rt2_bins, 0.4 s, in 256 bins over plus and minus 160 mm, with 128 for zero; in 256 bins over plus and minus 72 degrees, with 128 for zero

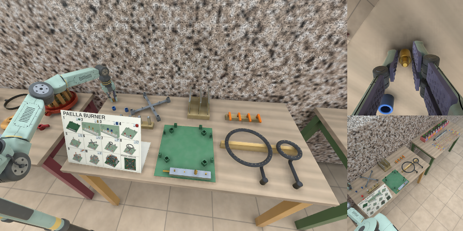R 902 -82 24, 0 0 -100, 69 -72 0, 21. Base. Camera 53 -704 785, 68 12 -72, 14 -99 -3

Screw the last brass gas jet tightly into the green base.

0 128 128 127 128 128 128 255 128 128 128
